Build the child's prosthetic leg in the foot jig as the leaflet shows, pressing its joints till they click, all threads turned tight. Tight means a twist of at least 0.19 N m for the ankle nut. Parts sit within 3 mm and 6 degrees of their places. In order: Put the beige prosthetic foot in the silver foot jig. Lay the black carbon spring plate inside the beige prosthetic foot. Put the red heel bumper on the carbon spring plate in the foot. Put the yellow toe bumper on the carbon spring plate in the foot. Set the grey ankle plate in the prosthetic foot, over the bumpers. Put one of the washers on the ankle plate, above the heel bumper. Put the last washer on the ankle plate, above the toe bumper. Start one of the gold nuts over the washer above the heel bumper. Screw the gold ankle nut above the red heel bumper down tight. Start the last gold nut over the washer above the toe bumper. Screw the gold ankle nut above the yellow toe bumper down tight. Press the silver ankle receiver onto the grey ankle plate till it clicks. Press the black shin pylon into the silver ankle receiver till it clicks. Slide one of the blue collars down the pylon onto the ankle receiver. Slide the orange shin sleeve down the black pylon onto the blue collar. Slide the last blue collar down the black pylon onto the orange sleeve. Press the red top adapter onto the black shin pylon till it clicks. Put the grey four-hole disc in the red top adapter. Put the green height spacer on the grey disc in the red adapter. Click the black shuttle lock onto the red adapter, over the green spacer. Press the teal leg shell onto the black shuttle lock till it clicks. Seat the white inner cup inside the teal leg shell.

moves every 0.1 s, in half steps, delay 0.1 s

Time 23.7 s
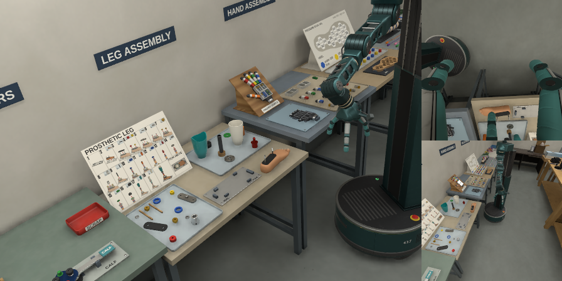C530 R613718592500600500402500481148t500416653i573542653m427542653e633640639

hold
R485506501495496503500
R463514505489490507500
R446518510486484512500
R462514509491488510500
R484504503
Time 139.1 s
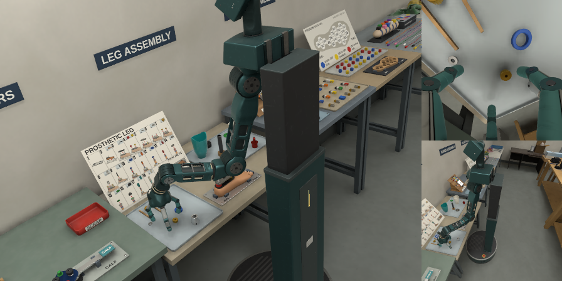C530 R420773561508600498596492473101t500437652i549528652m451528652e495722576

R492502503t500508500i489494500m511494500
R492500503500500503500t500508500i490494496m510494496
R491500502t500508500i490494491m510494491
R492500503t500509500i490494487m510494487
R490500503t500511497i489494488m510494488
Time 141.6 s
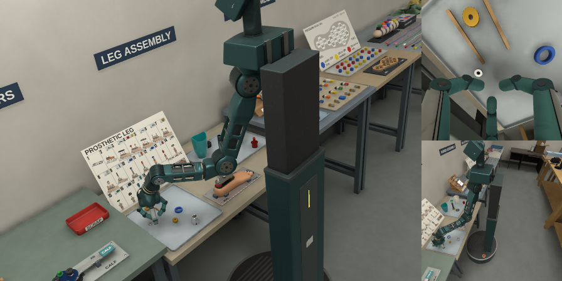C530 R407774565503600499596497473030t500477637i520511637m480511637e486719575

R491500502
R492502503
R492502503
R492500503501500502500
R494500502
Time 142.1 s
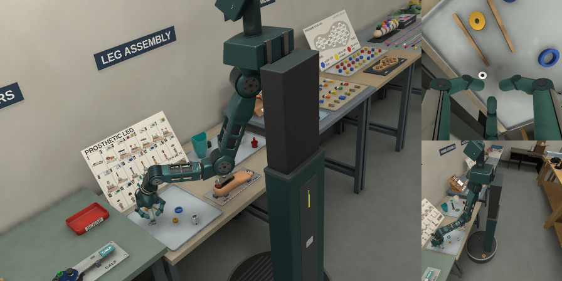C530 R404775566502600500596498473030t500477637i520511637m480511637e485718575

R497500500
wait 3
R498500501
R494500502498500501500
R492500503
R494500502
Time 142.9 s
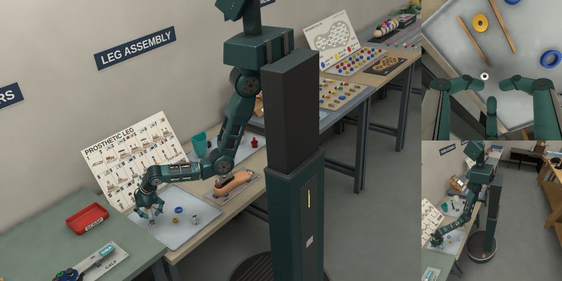C530 R403775566501600500596499473030t500477637i520511637m480512637e484718575

R494500502501500502500
R494500502
R496500501
R496500501
hold
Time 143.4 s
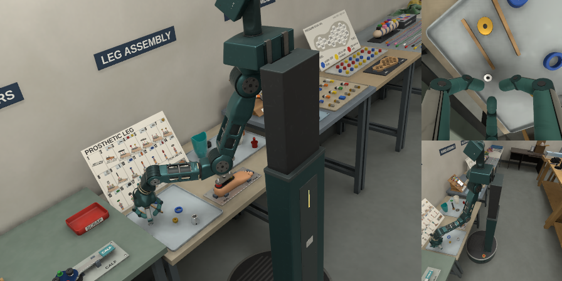C530 R401775566500600500596500473030t500477637i520511637m480512637e483717575

hold
hold
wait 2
R496512501500506500500
R491526502500514500500
R491532502500514500500
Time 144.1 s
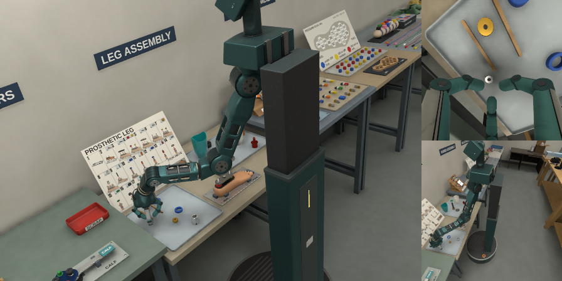C530 R400777567500600500595500468030t500477637i520511637m480512637e481717575

R494532502501510502500
R498530501
R500524500
R500512500
R500506500
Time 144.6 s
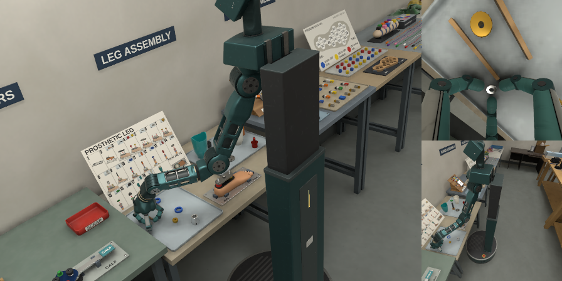C530 R400784567500600500593501464029t500477636i520512636m480511636e480716574

Rt500504500i496498500m504498500
hold
Rt500504500
Rt500503501i496498501m504498501
Rt500503501i496498501m504498501
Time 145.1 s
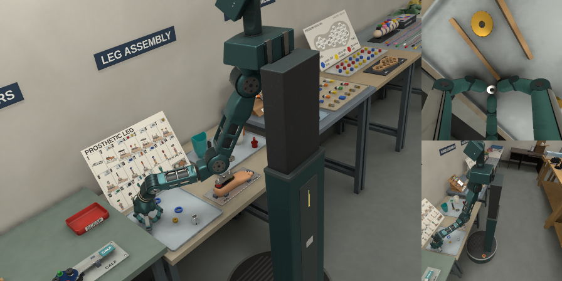C530 R399784567499600500593501464021t500481636i517510636m484509636e480716574

Rt500503500
Rt500504500i496497500m504498500
Rt500504500i496497500m504498500
Rt500499500i499500500m501500500
Rt500501498i497498497m503498497
Rt500502497i496497496m504498496
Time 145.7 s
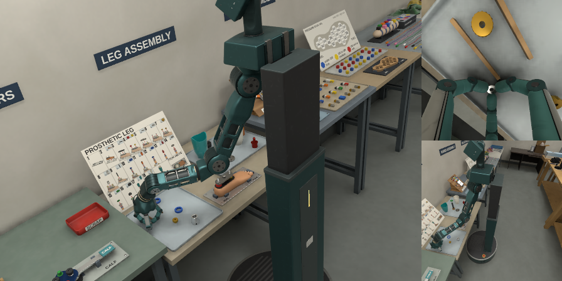C530 R399784567499600500593501464015t500484636i514508636m487508636e480716574

Ri496498497m504498497
Rt500502499i496498498m504498498
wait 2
R501488502
R504474505499502498500
R509472516500510500500
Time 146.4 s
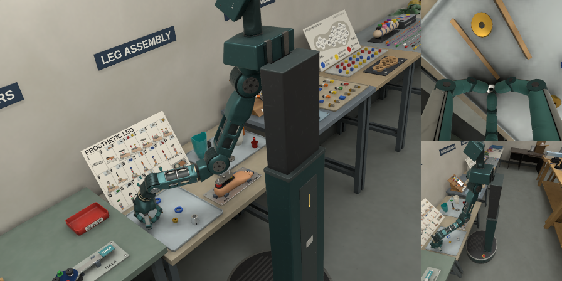C530 R400781567500600500593500463014t500484636i513508636m487507636e480716574

R519478531500518500500
R534486555500530500500
R546492573500540500500
R554496587500548500500
R557494595500552500500
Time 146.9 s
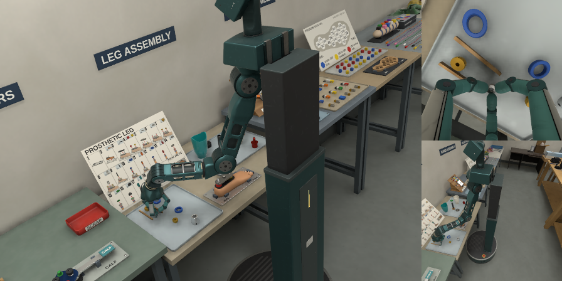C530 R409777583499600500577501436014t500484636i513508636m487507636e489720579

R558492596502554499500
R557490595502554499500
R558486596500554497500
R558484596500554497500
R557484595502554499500
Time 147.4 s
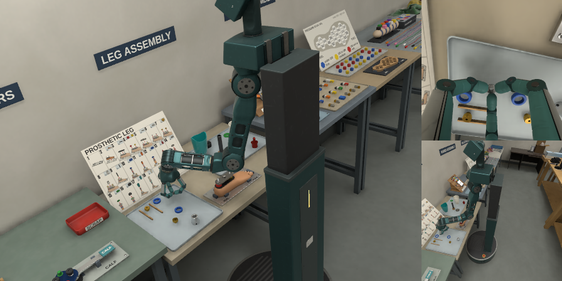C530 R426774610500600500535500406014t500484636i513508636m487507636e497723585

R559484594502552499500
R560482595502552499500
R557482595500554500500
R554482594502552499500
R553484590502550499500
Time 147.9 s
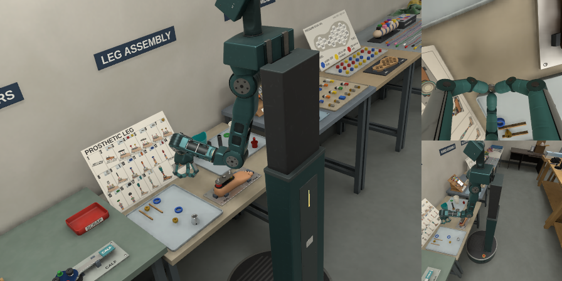C530 R442769636499600500485500401014t500484636i513508636m487507636e498722591

R545486576502542499500
R536488561502534499500
R525492539502522499500
R513496523502514499500
R506498511
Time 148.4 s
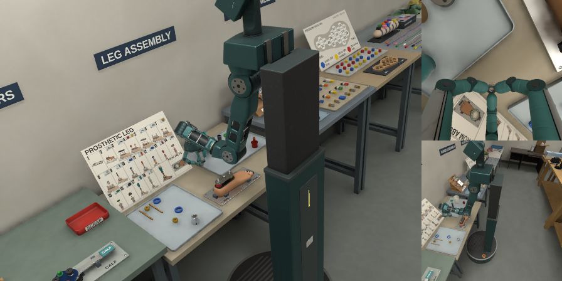C530 R451767650499600500458500409014t500484636i513508636m487507636e496721597

hold
R500500500
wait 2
R500490500e498490501
R500474500e498472501
R500458500e498460501
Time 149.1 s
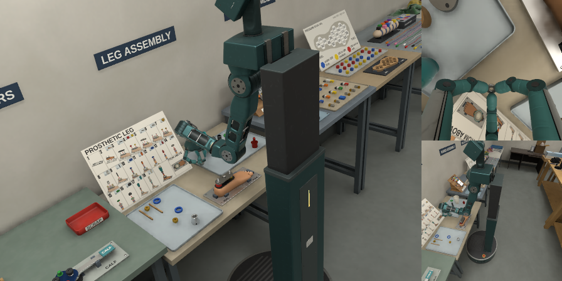C530 R451765651500600500457500410014t500484636i513508636m487507636e496718597

R500450500e498458501
R500450500e497458502
R500458500i497497498m503497498e498458501
R500470500i497497498m503497498e500458500
Ri497497498m503497498e502476499
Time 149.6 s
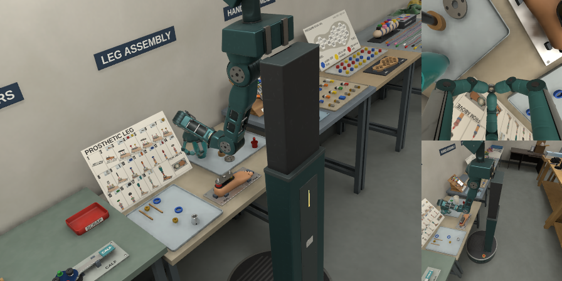C530 R451752651500600501457500410014t500484636i513508636m487507636e496707597

Ri497497498m503497498
Ri497497498m503497498
Ri497497498m503497498
Ri498497498m502497498
Rt500503499i498497498m502497498 B499500500
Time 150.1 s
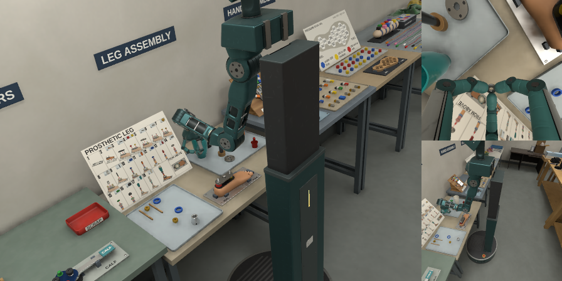C530 R451752651500600501457500410014t500484636i513508636m487507636e496706597

Ri498497498m502497498 B492500500
Ri498497498m502497498 B479500500
Ri498497498m502497498 B465500500
R507494492i498497498m502497498 B454500500
Ri498497498m502497498 B445500500
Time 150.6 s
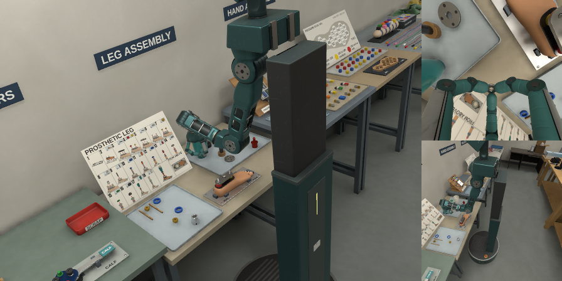C530 R460752642500600500457500410013t500484636i513508636m487507636e506706587

Rt500503498i498497498m502497498 B441500500
Ri498497498m502497498 B442500500
Ri498497498m502497498 B447500500
Ri498497498m502497498 B455500500
Ri498497498m502497498 B466500500
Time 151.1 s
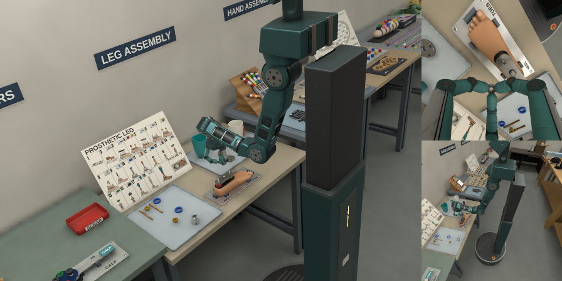C530 R482751620500600501457501410013t500484636i513508636m487507636e528706566

Ri498497498m502497498 B480500500
Ri498497498m502497498
Ri498497498m502497498
Ri498497498m502497498
Ri498497499m502497498
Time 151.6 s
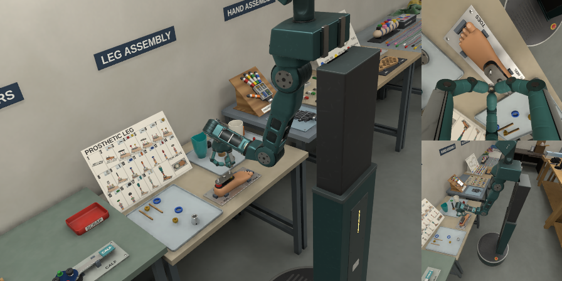C530 R485752617500600500457500410013t500484636i513508636m487507636e531706563

Ri498497499m502497498
Ri498497498m502497498
Ri498497498m502497498
Ri498497498m502497498
Ri498497498m502497498
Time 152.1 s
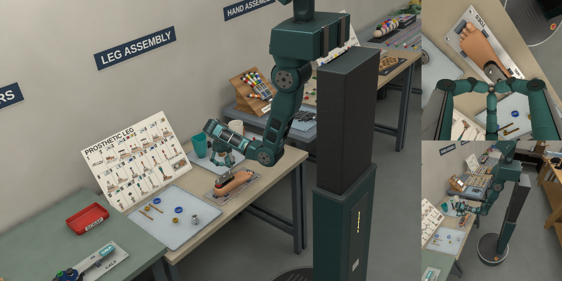C530 R486752617500600501457500410013t500484636i513508636m487507636e531706563

Ri498497498m502497498
R502502499i498497498m502497498
R502512499i498497498m502497498
R500522500i498497498m502497498
R498524501i498497498m502497498
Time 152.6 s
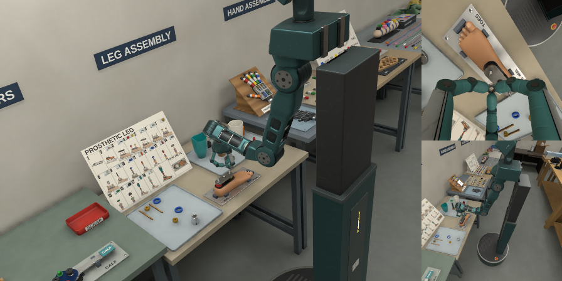C530 R486754617500600501457500410013t500484636i513508636m487507636e532706563

R498518501i498497498m502497498
Ri498497498m502497498
Ri498497498m502497498
Ri498497498m502497498
Ri498497498m502497499
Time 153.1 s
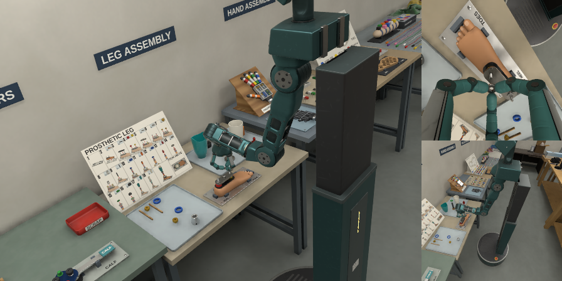C530 R486757617500600501457500410013t500484636i513508636m487507636e532706563

Ri498497498m502497499
Ri498497498m502497498
Ri498497498m502497498
Ri498497498m502497498
Ri498497498m502497498
Ri498497498m502497498
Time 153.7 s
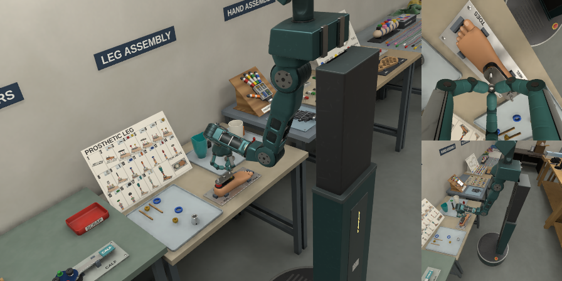C530 R486757617500600501457500410013t500485636i513508636m487507636e532706563

R503502500i498497498m502497498
R514506502498500501500i498497498m502497498
R520508503i498497498m502497498
R515512503i498497498m502497498
R508514501i498497498m502497498
R503516500i498497498m502497498
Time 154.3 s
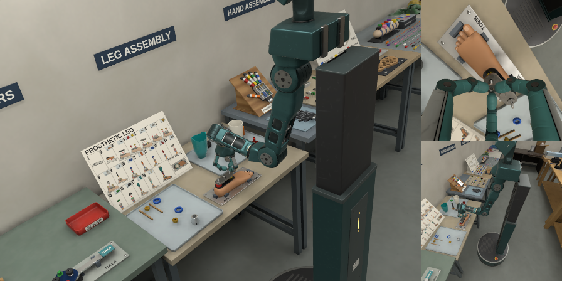C530 R489759617499600500457499410013t500485636i513508636m487507636e534707562

R500512500i498497498m502497498
Rt500503498i498497498m502497498
Ri498497498m502497498
Ri498497498m502497498
Ri498497498m502497498
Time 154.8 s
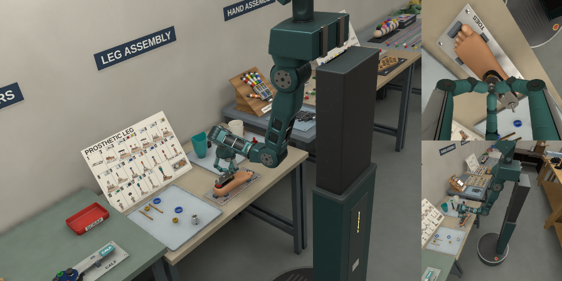C530 R489761617499600500457500410013t500485636i513508636m487507636e534707562

R500504500i498497498m502496498
R500510500i498497498m502496497
R500514500i498497498m502496497
R500514500i498497498m502496497
R502512499t500501499i499498499m501498499
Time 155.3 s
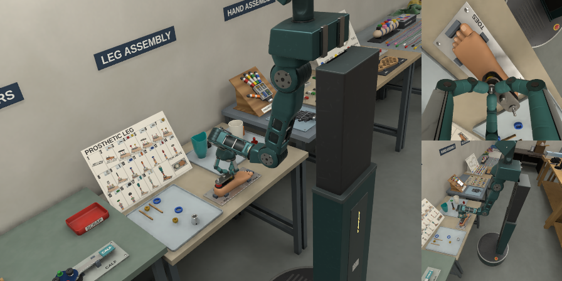C530 R489763617499600500457500409013t500485636i513507636m487507636e534707562

Rt500501500i500499500m500499500
Rt500499500i501500500m499500500
Rt500498500i502501500m498501500
R500502500t500497500i503502500m497501500
Rt500495500i505503500m495503500
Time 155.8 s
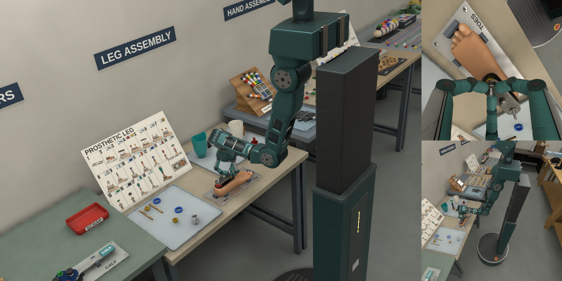C530 R489764617499600500457500410017t500483636i514508636m486508636e535707561

Rt500495500i505503500
Rm496502500
Rt500498501m498501501
hold
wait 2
R500490500
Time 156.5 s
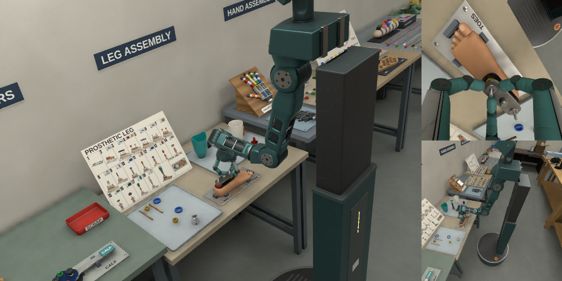C530 R489764617499600500457500410028t500478637i519511636m481511637e535707561

R500480500
R500472500
R500466500
R500470500
R500482500
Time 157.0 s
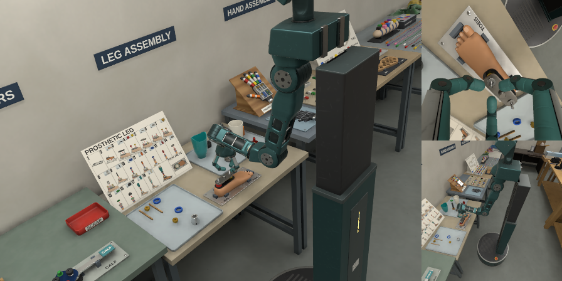C530 R489757617499600500457500410028t500478637i519511636m481511637e534707562

R500492500
hold
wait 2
Rt500498502i502501503m498501502
Rt500485511i513508512m487508511
Rt500465517i533519518m467519518
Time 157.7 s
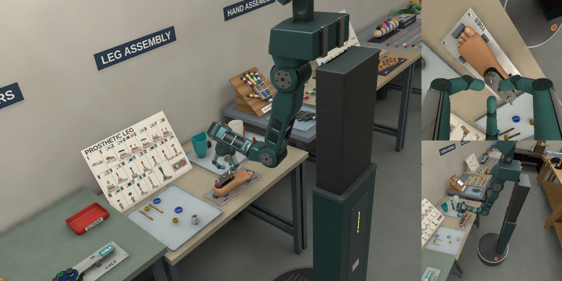C530 R489756617499600500457500410036t500473641i523513641m477513641e534707562

Rt500449513i546526513m454526513
Rt500459505i540523504m460523504
Rt500473498
Rt500488498
hold
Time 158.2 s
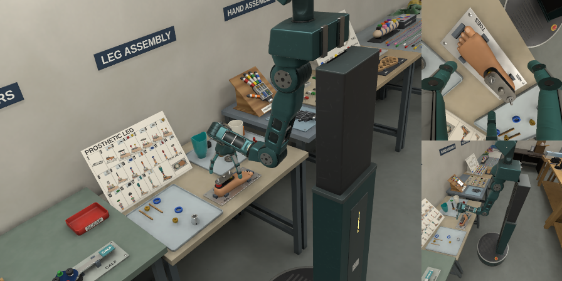C530 R489756617499600500457500410148t500417653i572542653m428542653e534707562

hold
hold
R498488497500496500500t500509500i496497500m504497500
R491478492500490500500t500512500i491495500m509495500
R476482478499482498500t500511499i491495499m509495499
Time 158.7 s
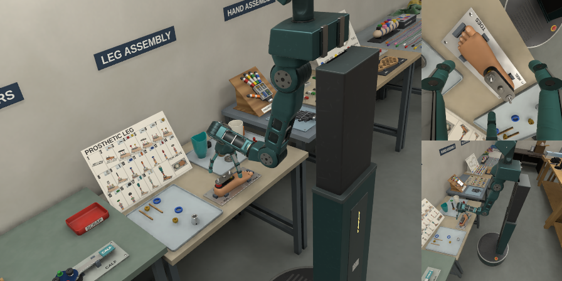C530 R488754617499600500461500408139t500424653i568539653m432539653e534707562

R458490464499478498500t500508499i491495499m509495499
R440496450500472500500t500505500i491495500m509495500
R430498440500468500500t500504500i490494500m510494500
R423500435500466500500t500505500i490494500m510494500
R422500434498466501500t500507500i490494500m510494500
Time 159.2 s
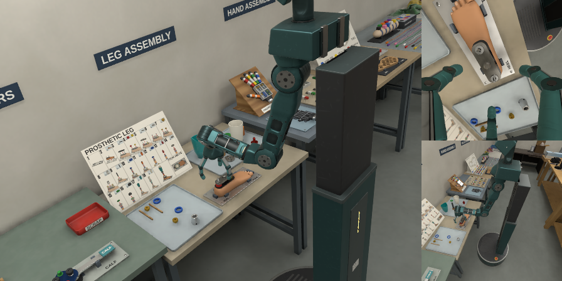C530 R472752603500600500487500401109t500434652i553531653m447530653e529706559

R423500435498466501500t500508500i490494500m510494500
R424502437498466501500t500508500i490494500m510494500
R424508437498466501500t500508500i490494500m510494500
R426514436500466500500t500508500i490494500m510494500
R427522437501466502500t500508500i490494500m510494500
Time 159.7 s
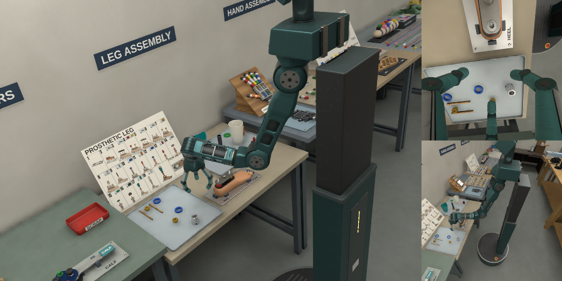C530 R451754585501600500520500402078t500446653i538522653m462522653e518703555

R430530440500466503500t500510500i489494500m511494500
R432540444498466501500t500512500i489494500m511494500
R436546446498466501500t500512500i495497500m505497500
R444544452498470501500t500512500i495497500m505497500
R454540462500476503500t500512500
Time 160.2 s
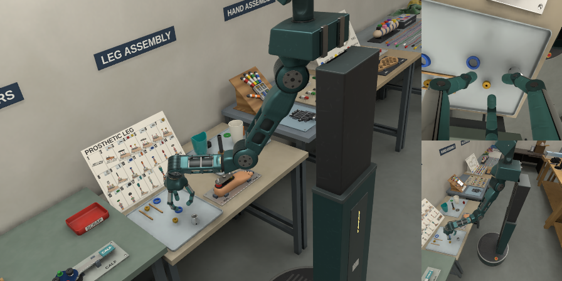C530 R433765569501600500549499413048t500464653i526515653m474515653e506697551

R468528474500484503500t500502500i495497499m505497499
R483518485498490501500t500504498i492495497m508495497
R492508493t500501500i499500500m501500500
Rt500505499i498499499m502499499
R500500500501500502500t500506499i497498499m503498499
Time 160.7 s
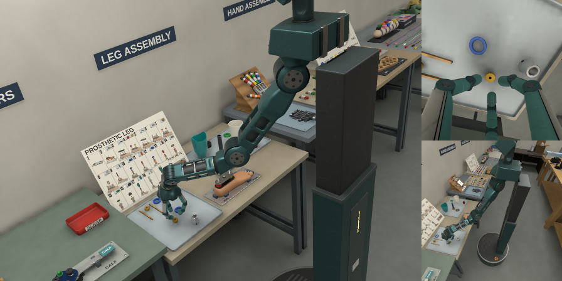C530 R428769565500600499557499418034t500471652i521512652m479512652e501693550

Rt500502501i503502501m497502501
hold
hold
R501500502
hold
hold
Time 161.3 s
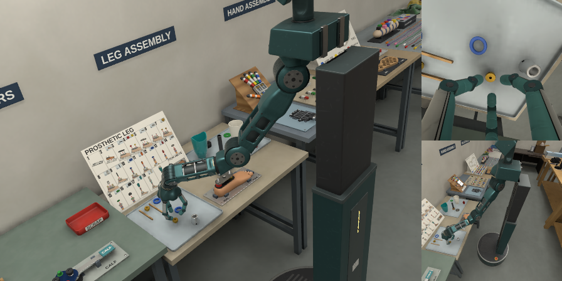C530 R428770565500600500557500418037t500473653i523513652m477513652e501694549

hold
R498510501
R497520502
R497530502
R497536502
R498530501
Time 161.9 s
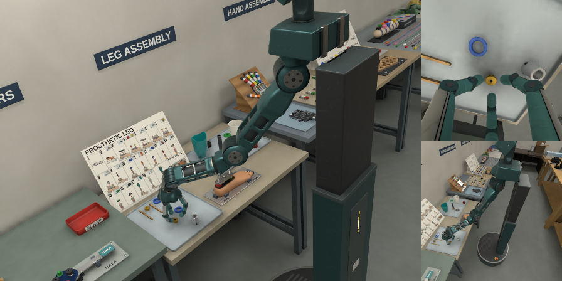C530 R427775566500600500557500418037t500473653i523513652m477513652e497690550

R500520500
hold
hold
R500500500
Rt500504500i498499500m502499500
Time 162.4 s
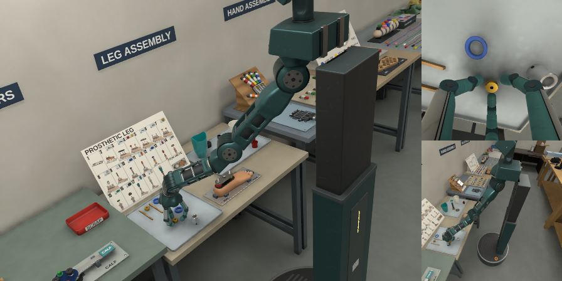C530 R427778566500600500557500418037t500473653i523513652m477513652e495688550

Rt500509500i493496500m507496500
Rt500513500i490494500m510494500
Rt500512500i489494500m511494500
Rt500506500i495497500m505497500
Rt500504497i495497497m505497497
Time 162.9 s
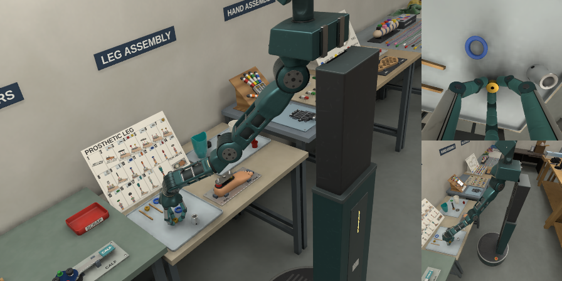C530 R427778566500600500557500418021t500483655i517510654m483510654e495688550

Rt500508494i489494493m511494493
Rt500512492i485491490m515491490
Rt500512494i486492492
Rt500511495m514492492
hold
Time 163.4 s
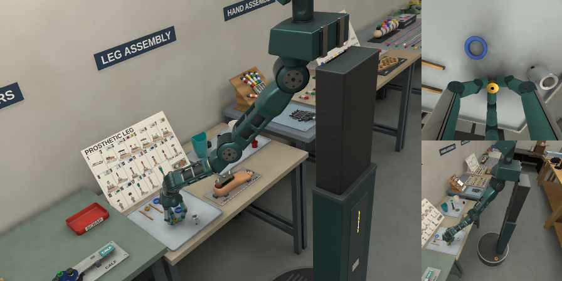C530 R427779566500600500557500418019t500484652i516509652m484509652e495688550

hold
R500484500
R504470505
R521466514
R539468528
R561478544
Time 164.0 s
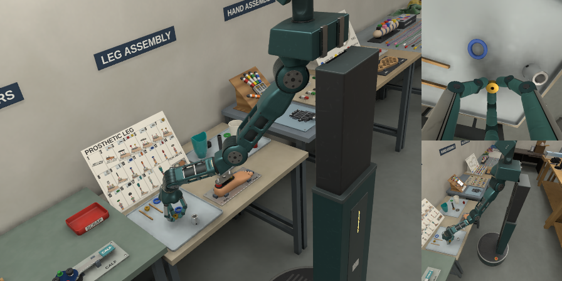C530 R430773568500600500557500418019t500484652i516509652m484509652e505696551

R572488556
R574494557
R565498549
R547500535
R526500521
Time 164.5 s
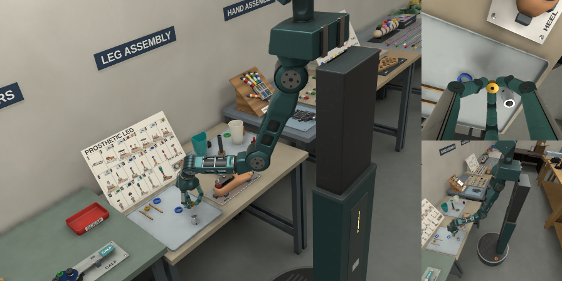C530 R449770582500600499557500418019t500484652i516509652m484509652e524705554

R510500510
R502500503
hold
hold
R500496500
